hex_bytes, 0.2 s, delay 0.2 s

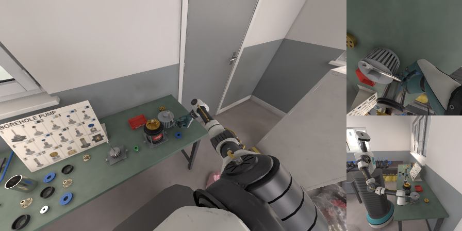R 11 639 554, -98 12 -17, 12 99 2, 0, tips 15 42 124, 24 54 125, 6 54 125, -10 40 59, -21 40 53. Base. Head -35 45. Camera 716, 0 71 70, 100 0 0

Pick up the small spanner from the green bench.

8057CE7F5800800800FFF800800800800800800800800800800800800800800800800800800800800
